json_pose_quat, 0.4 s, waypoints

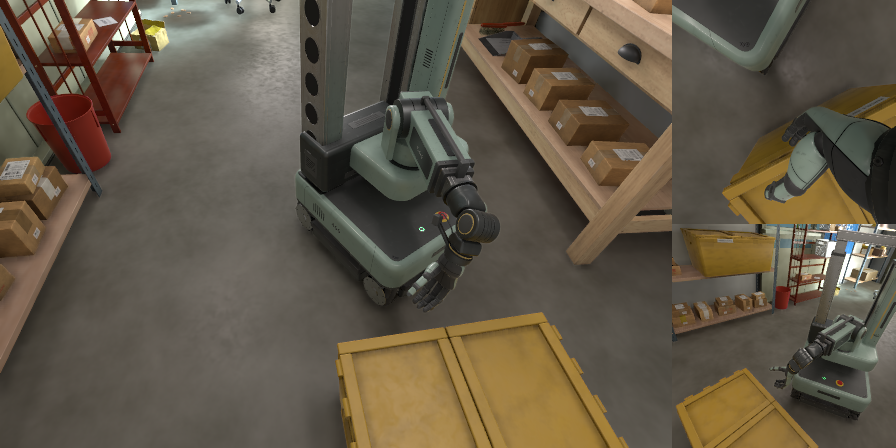R 403 -319 374, -3 -88 -48, 6 47 -88, 70, tips 15 4 125, 21 89 125, 4 89 125, -13 90 122. Camera 642 -808 1179, -50 44 -74, 61 79 5
{"arm": {"position": [0.403, -0.319, 0.374], "rotation": [0.004, 0.034, 0.859, -0.512], "gripper": 0.070, "thumb": [0.015, 0.004, 0.125], "index": [0.021, 0.089, 0.125], "middle": [0.004, 0.089, 0.125], "ring": [-0.013, 0.090, 0.122]}}

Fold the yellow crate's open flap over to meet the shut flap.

{"arm": {"position": [0.400, -0.318, 0.416], "rotation": [-0.015, 0.056, 0.857, -0.511], "gripper": 0.071, "thumb": [0.015, 0.003, 0.124], "middle": [0.004, 0.090, 0.125], "ring": [-0.013, 0.091, 0.122]}}
